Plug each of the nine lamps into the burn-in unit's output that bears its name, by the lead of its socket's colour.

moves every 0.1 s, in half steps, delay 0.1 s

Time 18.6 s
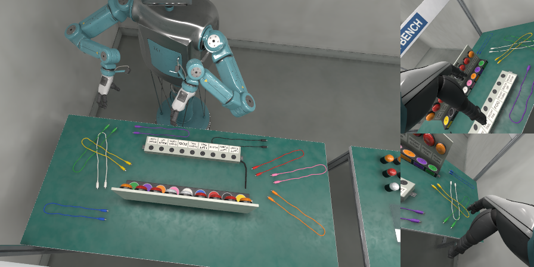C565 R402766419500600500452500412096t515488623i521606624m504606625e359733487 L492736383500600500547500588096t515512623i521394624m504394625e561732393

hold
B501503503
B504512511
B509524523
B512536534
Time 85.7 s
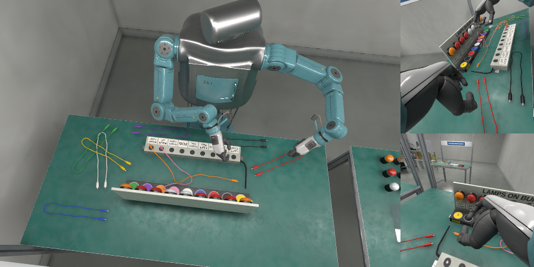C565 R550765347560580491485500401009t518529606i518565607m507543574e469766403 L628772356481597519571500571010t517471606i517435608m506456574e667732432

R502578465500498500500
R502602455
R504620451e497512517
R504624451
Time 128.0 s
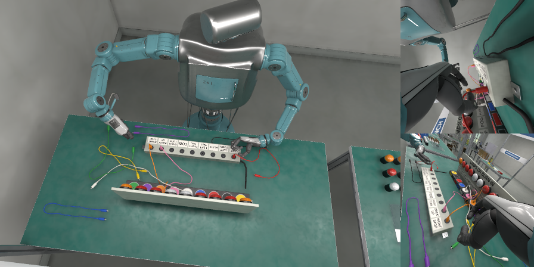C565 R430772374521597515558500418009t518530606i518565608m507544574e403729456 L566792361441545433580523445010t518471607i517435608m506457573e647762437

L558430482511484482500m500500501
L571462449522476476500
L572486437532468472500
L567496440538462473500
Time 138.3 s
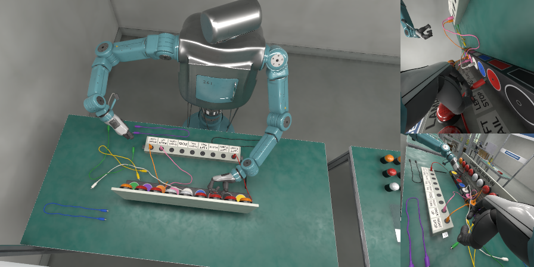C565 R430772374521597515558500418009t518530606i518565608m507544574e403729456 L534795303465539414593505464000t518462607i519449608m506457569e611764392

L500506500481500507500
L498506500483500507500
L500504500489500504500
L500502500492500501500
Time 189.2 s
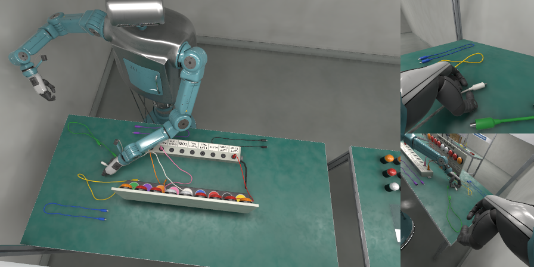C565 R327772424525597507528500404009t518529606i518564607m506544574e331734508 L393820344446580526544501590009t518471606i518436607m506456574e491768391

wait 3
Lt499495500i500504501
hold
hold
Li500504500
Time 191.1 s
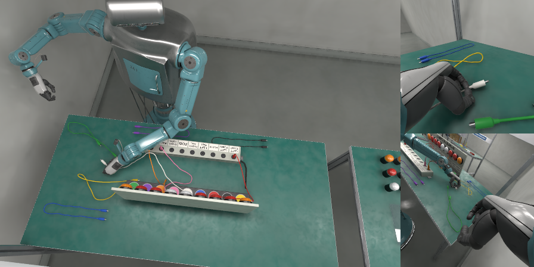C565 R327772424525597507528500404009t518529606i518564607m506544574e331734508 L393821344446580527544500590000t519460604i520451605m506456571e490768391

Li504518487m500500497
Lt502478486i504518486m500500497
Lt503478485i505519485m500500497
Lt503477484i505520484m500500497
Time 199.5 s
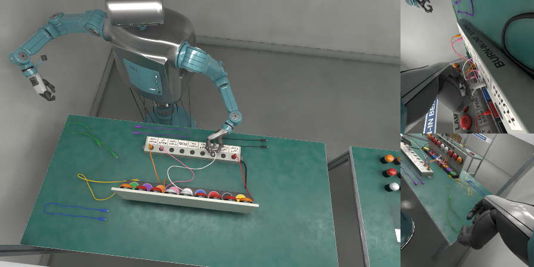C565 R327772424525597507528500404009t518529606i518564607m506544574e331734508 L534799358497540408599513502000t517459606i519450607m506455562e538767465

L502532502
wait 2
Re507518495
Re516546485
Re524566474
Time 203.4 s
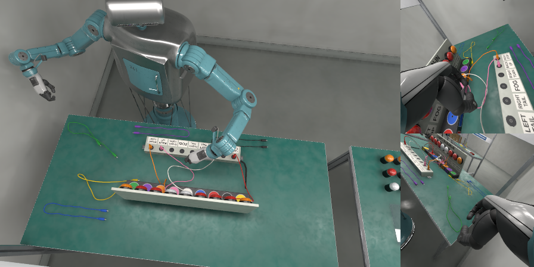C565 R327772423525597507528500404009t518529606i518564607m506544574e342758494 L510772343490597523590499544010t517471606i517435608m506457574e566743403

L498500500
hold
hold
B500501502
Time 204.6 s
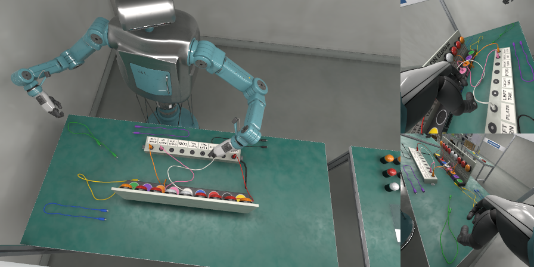C565 R348772393523597513549500413009t518529606i518564607m506544574e348758462 L544772356483597520577500563010t517471606i517435608m506457574e587743430

B498516574
B498516573
B499516569
B499514562
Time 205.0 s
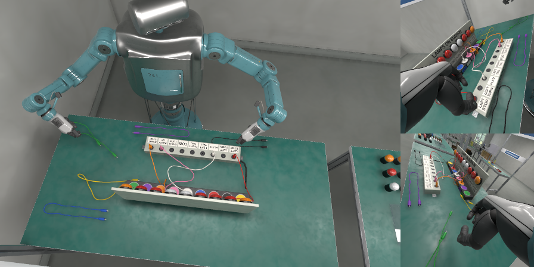C565 R374772369519597518567500426009t518529606i518564607m506544574e359758436 L574772376479597515561501579010t517471606i517435608m506457574e599743458

B499512553
B499510543
B500507532
B500504519
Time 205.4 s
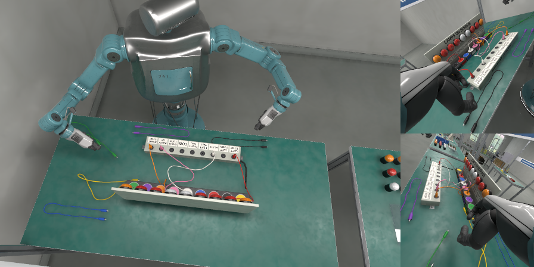C565 R395772356516597520578500437009t518529606i518564607m506544574e368758421 L591772394477597512548501587010t517471606i517435608m506457574e603743476

hold
hold
hold
hold
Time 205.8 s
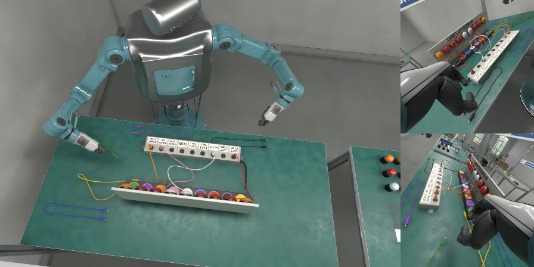C565 R398772355516597521579500438009t518529606i518564607m506544574e369758420 L593772396477597512547500588010t517471606i517435608m506457574e603743478

hold
hold
R485512486492500501500e491492508
R470524469483502505500e484488513
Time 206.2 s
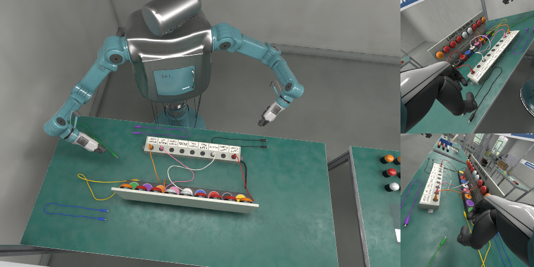C565 R398772354516597520579500438009t518529606i518564607m506544574e369757421 L593772396477597512547500588010t517471606i517435608m506457574e603743478

R449540450469506507500e493500517
R434552434457510507500e509518519
R426560425452520506500
R424564422454528504500
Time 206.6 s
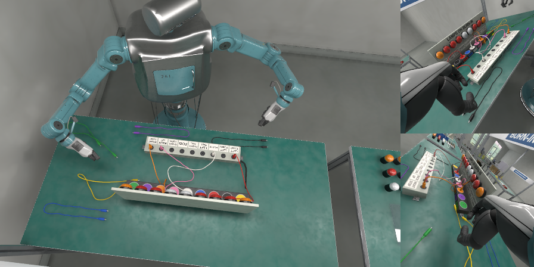C565 R387781342512599496576488436009t518529606i518564607m506544574e370760424 L593772396477597512547500588010t517471606i517435608m506457574e604743478

R422568422459536499500
R424568424466540492500
R434568434476540488500
R446564444484534487500
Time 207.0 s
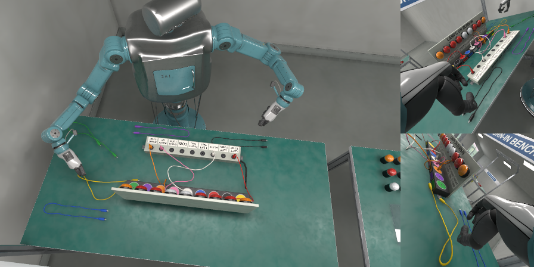C565 R371795325511594467557467424009t518529606i518564607m506544574e377765421 L593772396477597512547500588010t517471606i517435608m506457574e604743478

R465552463490524490500
R480538479495514495500
R492524489
R497512494
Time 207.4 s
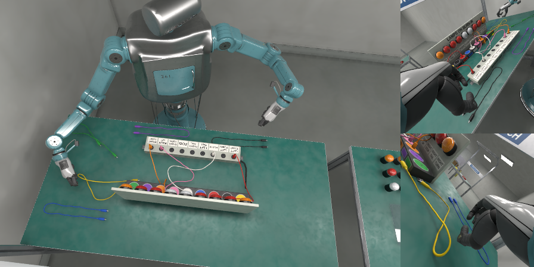C565 R364805318511591460543460419009t518529606i518564607m506544574e380766416 L593772396477597512547500588010t517471606i517435608m506457574e604743478

R498506498
hold
hold
hold
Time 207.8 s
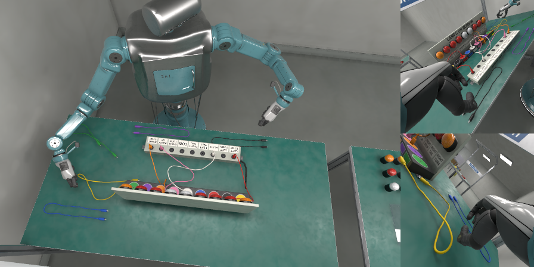C565 R364806318511591460543460419009t518529606i518564607m506544574e380766416 L593772396477597512547500588010t517471606i517435608m506457574e604743478

hold
R511502514500500498500
R519506527
R521514527
R518518513
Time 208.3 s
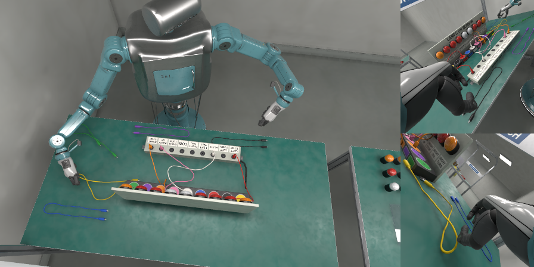C565 R367807322511591460543459419009t518529606i518564607m506544574e382768421 L593772396477597512547500588010t517471606i517435608m506457574e604743478

R510524500
R504528489
R497528484
R497528480
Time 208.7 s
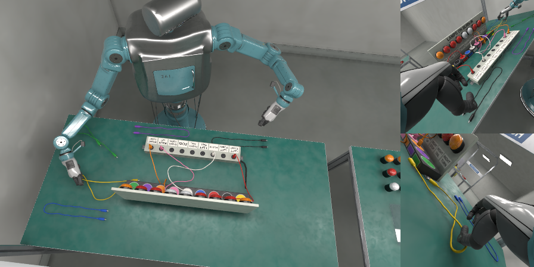C565 R368813320512591460543459419009t518529606i518564607m506544574e384769418 L593772396477597512547500588010t517471606i517435608m506457574e604743478

R495524481
R497518484
R498512490
R497508494
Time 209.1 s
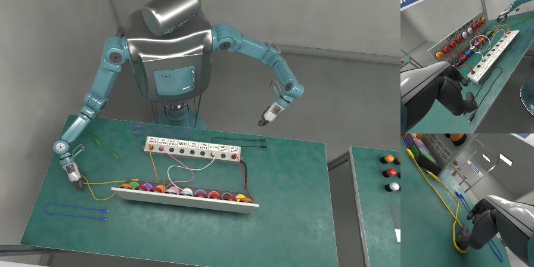C565 R367817317512591460543459419009t518529606i518564607m506544574e384767413 L593772396477597512547500588010t517471606i517435608m506457574e604743478

R490504502500504502500
R483502507500506500500
R475502510500508500500
R468500514500508500500t500500501
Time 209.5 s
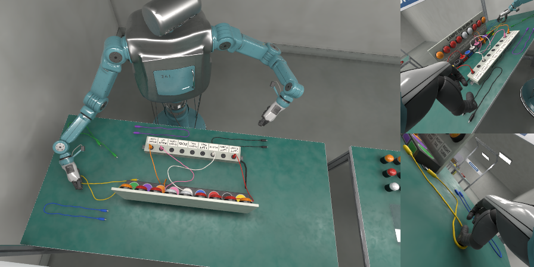C565 R364817318510591460540459418009t518530606i518564607m506544574e383766414 L593772396477597512547500588010t517471606i517435608m506457574e604743478

R463500519500510500500
R458500525500514500500
R449500535500518500500
R440500543500520500500
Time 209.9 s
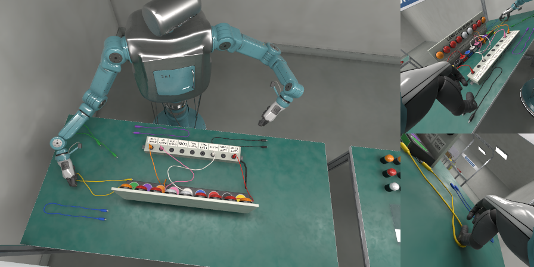C565 R355817323506591459532459414009t518530607i518564607m506544574e381767419 L593772396477597512547500588010t517471606i517435608m506457574e604743478

R434502554500524500500
R432502566500526500500
R439500581500528500500
R446500588500530500500t500499500
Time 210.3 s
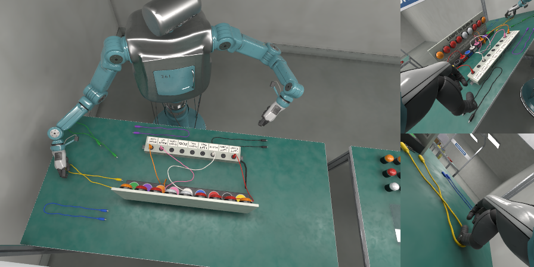C565 R341817337499591459515459410009t518530607i518564607m506544574e380770431 L593772396477597512547500588010t517471606i517435608m506457574e604743478

R449502592500530500500
R454502585500528500500
R468502560500518500500
R485500529500510502500
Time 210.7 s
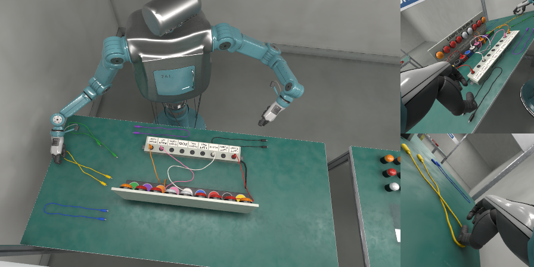C565 R332817354491591460498459409009t518530607i518564607m506544574e383772445 L593772396477597512547500588010t517471606i517435608m506457574e604743478

R496494503
R504482489
R506462485
R504446489
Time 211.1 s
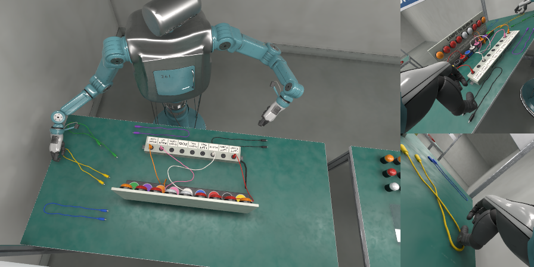C565 R332813353490591460497459409009t518529607i518564607m506544574e382772446 L593772396477597512547500588010t517471606i517435608m506457574e604743478

R503436493
R502440498e491494508
R500462500
hold
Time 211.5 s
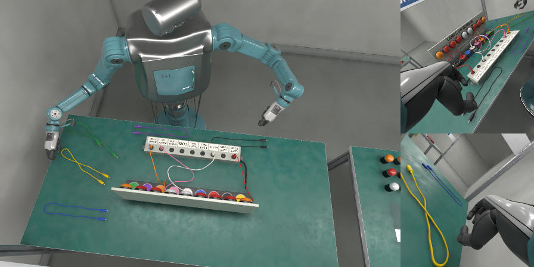C565 R332802352490591460497459409009t518529607i518564607m506544574e381770448 L593772396477597512547500588010t517471606i517435608m506457574e604743478

hold
hold
R517498493501498494500
R534496488502494487500
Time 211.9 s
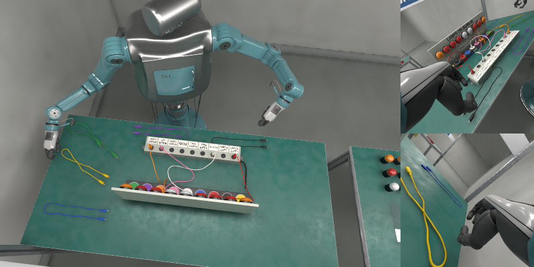C565 R333802352491591460497460409009t518529607i518564607m506544574e381770448 L593772396477597512547500588010t517471606i517435608m506457574e604743478

R552496481508490474500
R561500477511488460500
R569502474514488451500
R575504473517492446500
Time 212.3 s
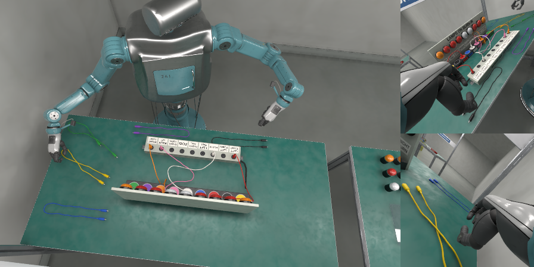C565 R347802347518593467495467406009t518529607i518564607m506544574e379769443 L593772396477597512547500588010t517471606i517435608m506457574e604743478

R578506470519498444500
R582508470517506446500
R588510469519518454500
R590514470520526464500
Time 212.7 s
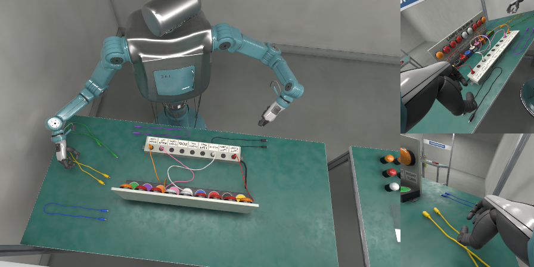C565 R365803342550584477481485403009t518529607i518564607m506544574e381771437 L593772396477597512547500588010t517471606i517435608m506457574e603743478

R585520473518530477500
R571526476514528485500e556528497
R550526481509520492500
R529524489506512497500
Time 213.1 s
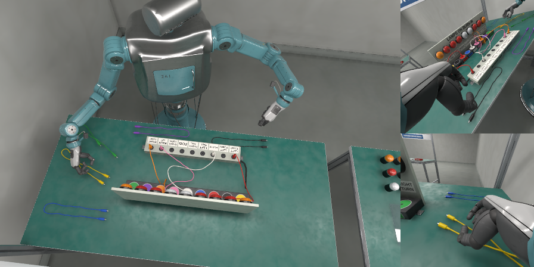C565 R380808337556579476462498407009t518529607i518564607m506544574e391776436 L593772396477597512547500588010t517471606i517435608m506457574e604743478

R513516496504506499500
R506510499502504500500
hold
R500502500
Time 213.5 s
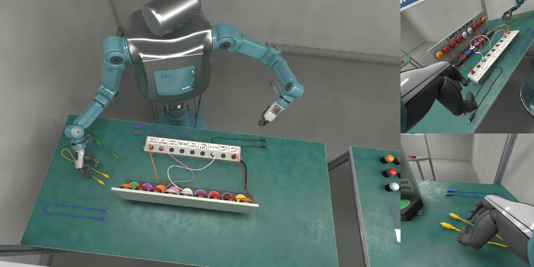C565 R382810336555580475459500409009t518529607i518564607m506544574e393777436 L593772396477597512547500588010t517471606i517435608m506457574e604743478

hold
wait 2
R511518496506500511500
R521534492510502521500
R527536491507502515500
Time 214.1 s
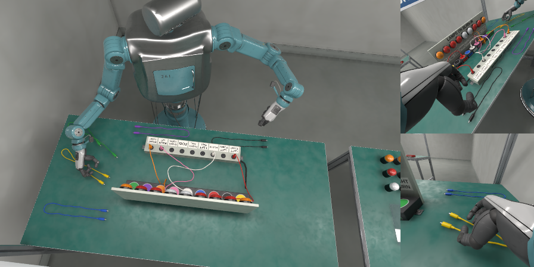C565 R383813336551583477459500409009t518529607i518564607m506544574e395778436 L593772396477597512547500588010t517471606i517435608m506457574e603743478

R525532490
R519526491500500502500
R515522493
R508518497
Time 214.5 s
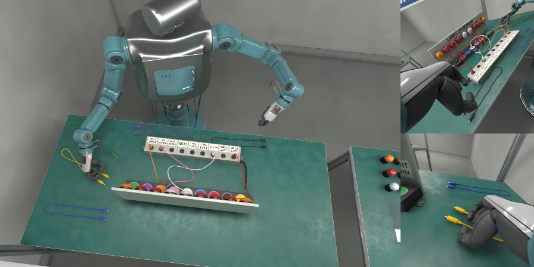C565 R388819334547586478458500409009t518529607i518564607m506544574e398779434 L593772396477597512547500588010t517471606i517435608m506457574e604743478

R504516499
hold
R502510500t499500500i500501501
hold
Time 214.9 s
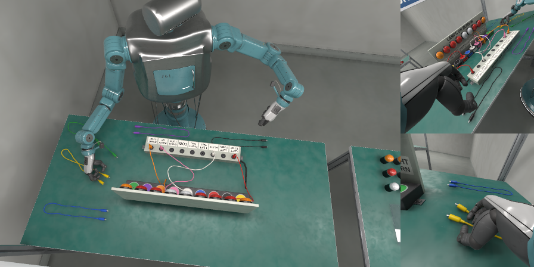C565 R388820333547586478458499409009t518529606i518564607m506544574e398779434 L593772396477597512547500588010t517471606i517435608m506457574e603743478

hold
Rt499503501i500498501
Rt499505501i500496501
hold
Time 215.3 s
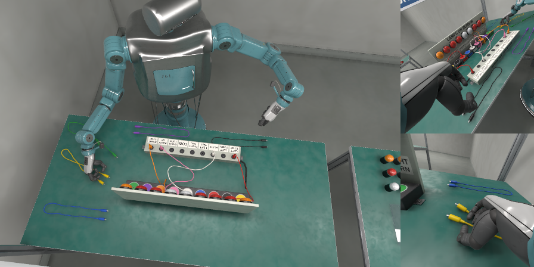C565 R388820333546586478458499409008t518530606i518563608m506544574e399779434 L593772396477597512547500588010t517471606i517435608m506457574e603743478

Rt499504500i500495500
Ri501495500
Ri501495500
Rt499502500i501495500
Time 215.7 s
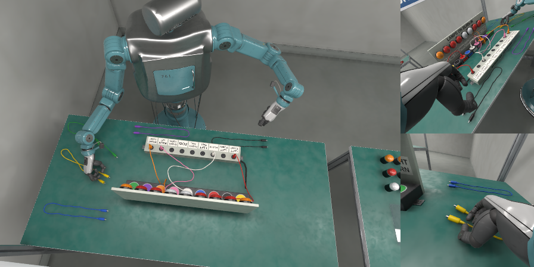C565 R388820333546586477458499409002t518534606i518559608m506544574e398779434 L593772396477597512547500588010t517471606i517435608m506457574e603743478

Rt499502500i500495500
Rt499503500i500495500
Ri500495499
Rt500503500i501495499
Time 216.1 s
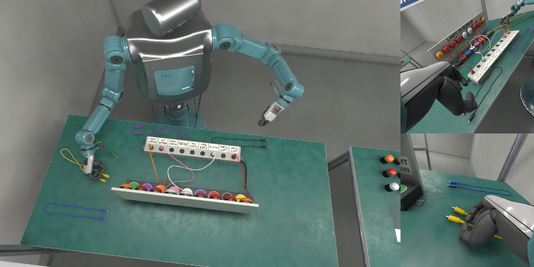C565 R388820333546586477458499409000t518537606i519555608m506544574e399779434 L593772396477597512547500588010t517471606i517435608m506457574e604743478

Rt500503500i501495499
Rt500503500i500499500
Rt500504500
Rt499499500
